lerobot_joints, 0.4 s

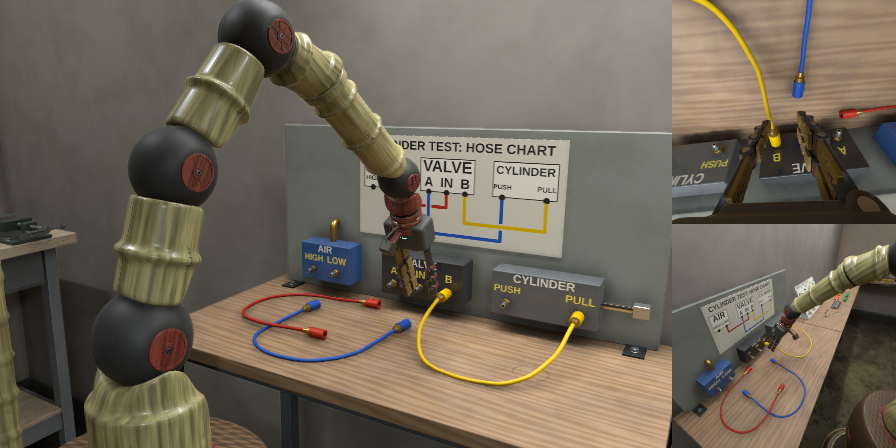R joints 25 16 14 100 12 25 -16, 648 -267 109, 42 -10 -90, 32 95 4, 42. Torso joints 126. Base. Camera -592 -462 513, 93 29 -21, 30 -96 -1
{"j1.pos": 25.5, "j2.pos": 15.9, "j3.pos": 13.9, "j4.pos": 100.2, "j5.pos": 11.7, "j6.pos": 25.3, "j7.pos": -15.6, "grip.pos": 32, "t1.pos": 126.1, "forward.pos": 0.0, "left.pos": 0.0, "turn_left.pos": 0.0}

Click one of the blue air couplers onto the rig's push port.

{"j1.pos": 23.8, "j2.pos": 12.5, "j3.pos": 17.8, "j4.pos": 106.5, "j5.pos": 20.7, "j6.pos": 19.5, "j7.pos": -16.3, "grip.pos": 32, "t1.pos": 126.0, "forward.pos": -0.1, "left.pos": 0.1, "turn_left.pos": 0.0}
